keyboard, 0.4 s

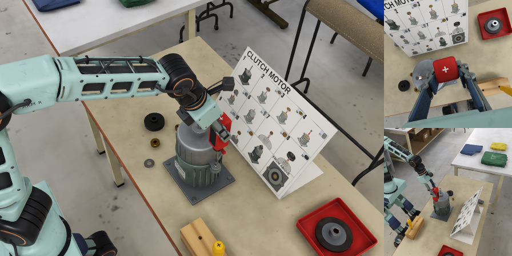R 71 792 621, 37 90 24, 54 0 -84, 41. Base. Camera 1130, 0 79 62, 100 0 0

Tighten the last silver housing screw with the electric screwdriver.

> x13
